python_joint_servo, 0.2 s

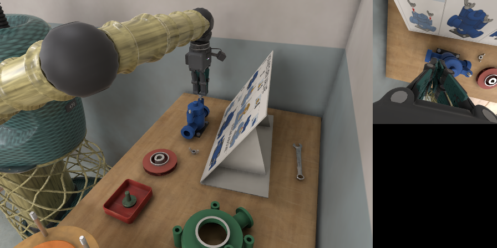R joints 113 15 79 100 111 82 -86, 650 142 145, 0 0 -100, -21 -98 0, 2. Torso joints 467. Camera 798 -665 569, -20 79 -58, 97 22 -4
arm.servo_j([1.974, 0.270, 1.382, 1.750, 1.940, 1.429, -1.508])
arm.gripper.move(0.002)
torso.move(0.467)

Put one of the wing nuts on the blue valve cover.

arm.servo_j([1.968, 0.270, 1.377, 1.753, 1.933, 1.423, -1.506])
arm.gripper.move(0.000)
